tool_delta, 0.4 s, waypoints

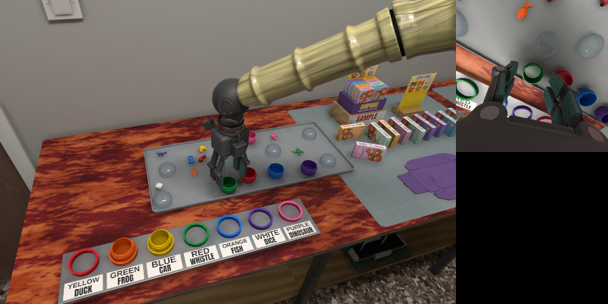R 21 575 571, 0 100 0, 84 0 54, 61. Camera 647, 2 66 75, 100 -3 0

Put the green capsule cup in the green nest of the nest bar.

R499500537500500500500
